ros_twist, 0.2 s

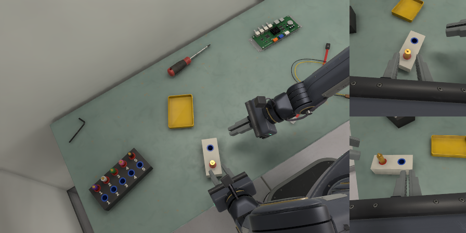R 404 279 95, 27 78 -57, 95 -32 0, 5. L 320 388 105, 78 -6 -63, -8 -100 0, 30. Camera 157 481 966, 41 -8 -91, -50 -86 -15

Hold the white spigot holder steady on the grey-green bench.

right_twist: {linear: {x: 0.000, y: 0.000, z: 0.000}, angular: {x: 0.00, y: 0.00, z: 0.00}}
right_gripper: {position: 0.007}
left_twist: {linear: {x: 0.000, y: 0.000, z: 0.000}, angular: {x: 0.00, y: 0.00, z: 0.00}}
left_gripper: {position: 0.030}
